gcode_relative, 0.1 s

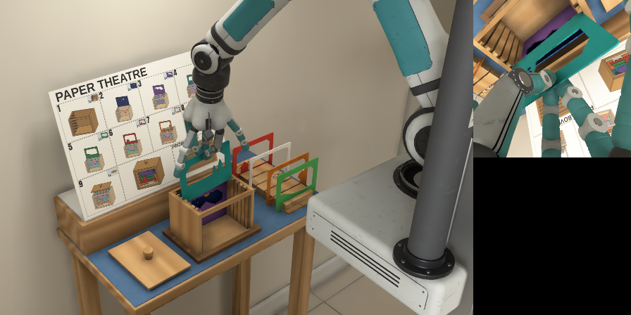R 548 161 1028, 13 0 -99, 99 2 13, 1, tips 0 -7 147, 93 -30 143, 5 6 150, -7 7 148, -94 -31 143. Base. Camera -448 849 1757, 67 -53 -52, -61 -79 1

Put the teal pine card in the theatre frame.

G91 G1 X0.0 Y-2.5 Z-4.3 A0.8 B0.0 C0.0 S0.0
